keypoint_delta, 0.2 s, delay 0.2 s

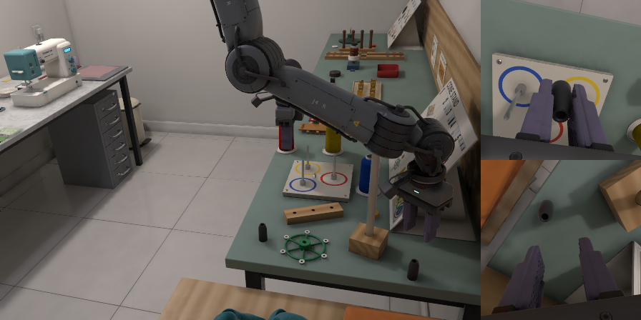R 335 579 741, 5 100 4, -54 -1 84, 38. L 102 569 1167, 0 100 -1, 28 1 96, 20. Base. Camera 688, -3 47 88, 100 7 0

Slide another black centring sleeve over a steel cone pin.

R497536479477500485502501497 L558486520498500495502500506 B500500500
